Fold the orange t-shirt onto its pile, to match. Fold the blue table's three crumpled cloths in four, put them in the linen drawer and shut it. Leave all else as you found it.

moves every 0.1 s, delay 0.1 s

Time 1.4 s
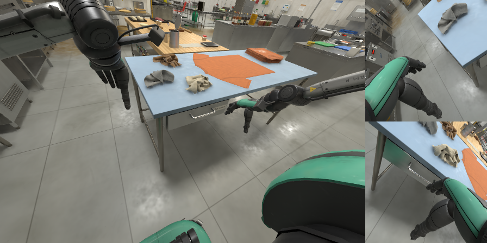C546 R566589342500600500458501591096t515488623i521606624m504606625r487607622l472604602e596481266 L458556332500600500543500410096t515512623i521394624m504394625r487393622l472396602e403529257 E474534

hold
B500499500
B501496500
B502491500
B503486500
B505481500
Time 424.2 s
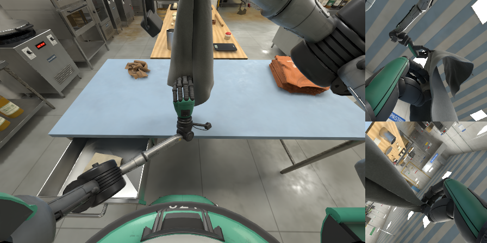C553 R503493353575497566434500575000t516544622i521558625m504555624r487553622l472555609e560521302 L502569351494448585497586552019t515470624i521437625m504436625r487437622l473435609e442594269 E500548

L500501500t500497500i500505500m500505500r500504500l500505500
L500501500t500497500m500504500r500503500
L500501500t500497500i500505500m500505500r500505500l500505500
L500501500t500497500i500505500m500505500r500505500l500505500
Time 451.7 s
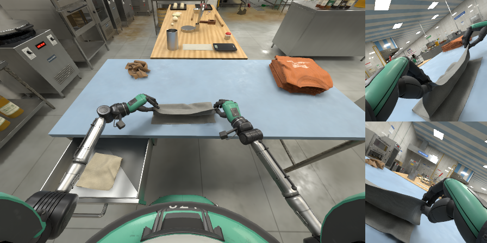C553 R542615357471568567489428569000t516544622i521557625m504555624r487553622l472555609e583598228 L465614358563572530448567447000t514459625i520448626m503451627r487453622l473451609e413596251 E500548

hold
hold
R500496501 L500496500
R499492502 L500492501
R499489503 L500489503
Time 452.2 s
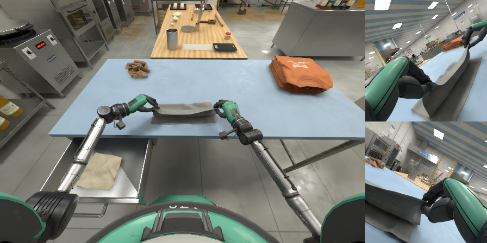C553 R542614357471568567489428568000t516544622i521557625m504555624r487553622l472555609e583598228 L464613358563572529448567447000t514459625i520448626m503451627r487453622l473451609e413596251 E500548

R499488504 L499488503
R499487505 L499486504
R499486506 L499485505
R499484508 L499484507
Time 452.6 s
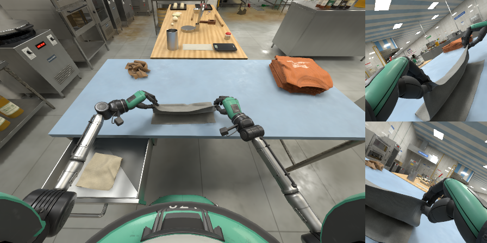C553 R541609359471568567489428569000t516544622i521557625m504555624r487553622l472555609e583599230 L464608360563572530448567447000t514459625i520448626m503451627r487453622l473451609e411595253 E500548

R499483510 L499483508
R500484510 L500484509
R500485511 L500484510
R500486513 L500486511
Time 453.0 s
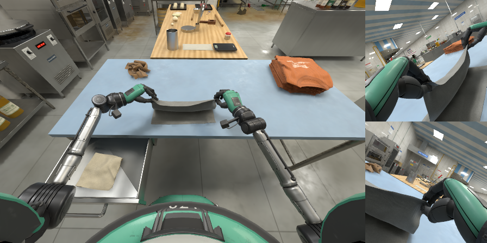C553 R541602363471568567489428569000t516544622i521557625m504555624r487553622l472555609e582599235 L464601364563572529448567447000t514459625i520448626m503451627r487453622l473451609e411593257 E500548

R500487514 L500487513
R500487516 L500488515
R500488518 L500489517
R500489520 L500490520
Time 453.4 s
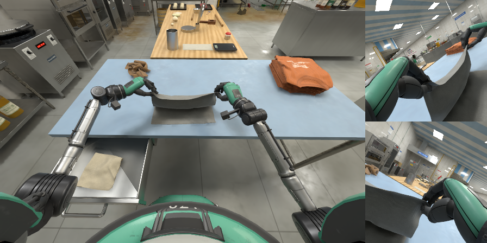C553 R541597370471568567489428569000t516544622i521557625m504555624r487553622l472555609e582598243 L464595370563572529448567447000t514459625i520448626m503451627r487453622l473451609e412590264 E500548

R501490521 L501490522
R501491522 L501491522
R501493522 L501493522
R501495522 L501495522
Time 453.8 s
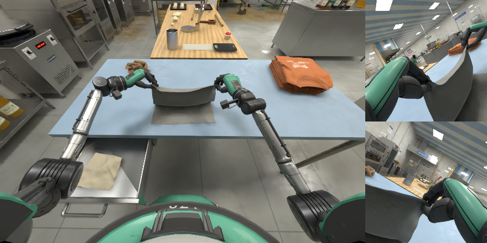C553 R541593379471568567489428569000t516544622i521557625m504555624r487553622l472555609e582595252 L464592379563572529448567447000t514459625i520448626m503451627r487453622l473451609e415585273 E500548

R501497521 L500497521
R501500519 L500501519
R501502518 L501503518
R500505516 L500505517
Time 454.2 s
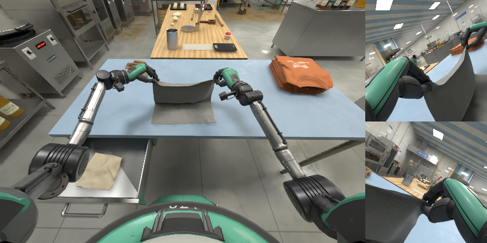C553 R542592388471569567489428569000t516544622i521557625m504555624r487553622l472555609e582592260 L465591387563572529448567447000t514459625i520448626m503451627r487453622l473451609e420580281 E500548

R501507515 L500507516
R501508514 L500508514
R501508513 L500508513
R500508512 L499508512
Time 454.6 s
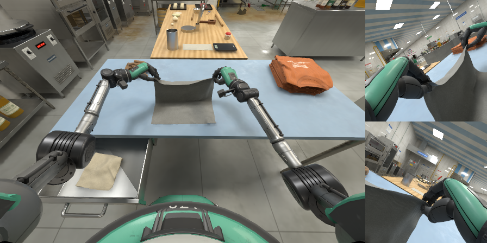C553 R542596394471568567489428569000t516544622i521557625m504555624r487553622l472555609e582589266 L465594394563572529448567447000t514459625i520448626m503451627r487453622l473451609e424575287 E500548

R500508510 L500508510500499500500
R500506508 L500507509
R501505506 L500505506
R500503501 L500502501
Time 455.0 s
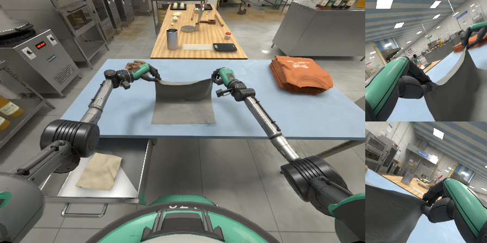C553 R542599398471568567489428569000t516544622i521557625m504555624r487553622l472555609e582586269 L465598398564571529449568447000t514459625i520448626m503451627r487453622l473451609e427569292 E500548

R500501495 L500501496500500501500
R499500491 L499500492
R500500490 L499500490
R499500489 L500500488
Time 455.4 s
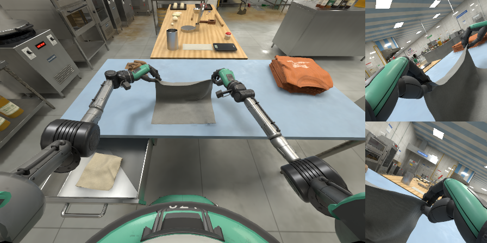C553 R542600396471568567489428569000t516544622i521557625m504555624r487553622l472555609e581588266 L465598396563572530448567447000t514459625i520448626m503451627r487453622l473451609e425574289 E500548

R500500488 L500500487
R499501486 L500501485e489513485
R500501485 L500501485e489513485
R499501484 L500502484
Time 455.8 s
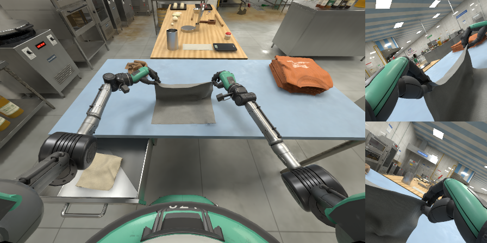C553 R542600392471568567489428569000t516544622i521557625m504555624r487553622l472555609e581591262 L465599392563572530448567447000t514459625i520448626m503451627r487453622l473451609e422578284 E500548

R500502484 L500503483
R499503484 L499502483
R499503483 L499502483
R499504482 L500504482
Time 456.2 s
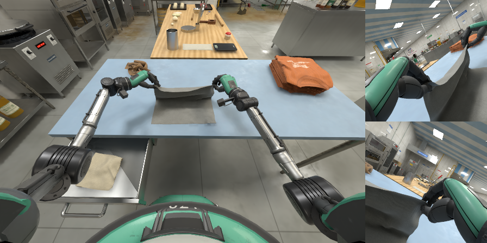C553 R542601384471568567489428569000t516544622i521557625m504555624r487553622l472555609e581594254 L464600384562572530448567447000t514459625i520448626m503451627r487453622l473451609e418585275 E500548

R500505482 L500505482
R499507482 L500507482
R499508482 L500507482
R499509482 L499508482
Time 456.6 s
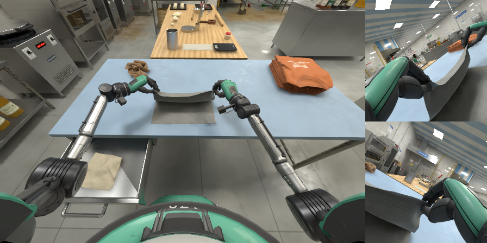C553 R541603376471568567489428569000t516544622i521557625m504555624r487553622l472555609e582597247 L464602376562572530448567447000t514459625i520448626m503451627r487453622l473451609e415590267 E500548

R499509483 L499509483
R500509484 L500510484
R500510485 L500510485
R500510486 L499509486
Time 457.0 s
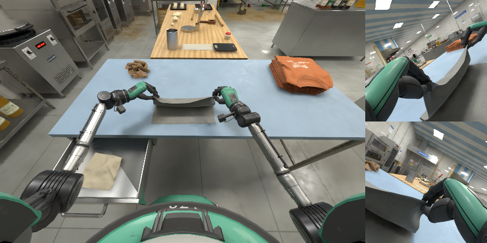C553 R541607370471568567489428568000t516544622i521557625m504555624r487553622l472555609e582598241 L464606370562572530448567447000t514459625i520448626m503451627r487453622l473451609e414592262 E500548

R499510488 L499510487500501499500
R499510489 L500511489
R499511489 L501510490
R500510490 L500509491
